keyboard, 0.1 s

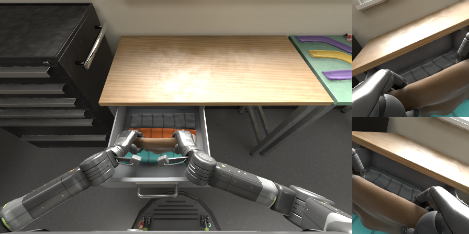R -4 594 255, -30 94 18, 0 -19 98, 18, tips 15 30 124, 21 64 125, 4 63 125, -13 61 122, -28 61 109. L -141 593 255, 31 93 18, 1 19 -98, 17, tips 15 -32 123, 21 -63 125, 4 -65 124, -12 -61 122, -28 -63 109. Base. Head 0 52. Camera 1322, 0 84 55, 100 0 0

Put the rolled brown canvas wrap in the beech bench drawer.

R> f1 s2 k1 x15 L> f1 s2 k1 x15
